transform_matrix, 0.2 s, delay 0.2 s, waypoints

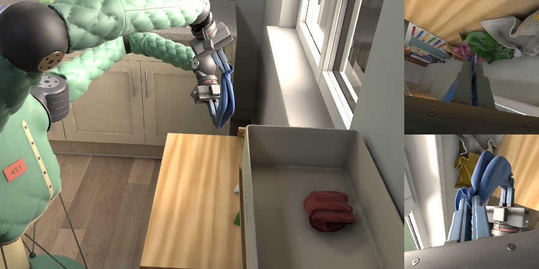R 639 350 410, 39 26 -88, -73 -49 -47, 4. L 613 404 186, 44 -65 -62, 75 64 -14, 4. Camera 897 -750 933, -23 79 -56, 96 29 3
right matrix: 0.561 -0.732 0.387 0.639 -0.828 -0.495 0.264 0.350 -0.002 -0.468 -0.884 0.410; gripper: 0.004
left matrix: -0.487 0.755 0.439 0.613 0.406 0.641 -0.651 0.404 -0.773 -0.139 -0.619 0.186; gripper: 0.004

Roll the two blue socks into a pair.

right matrix: 0.579 -0.726 0.372 0.644 -0.815 -0.514 0.266 0.347 -0.002 -0.458 -0.889 0.408; gripper: 0.000
left matrix: -0.336 0.812 0.477 0.615 0.475 0.584 -0.659 0.398 -0.814 0.005 -0.582 0.188; gripper: 0.000
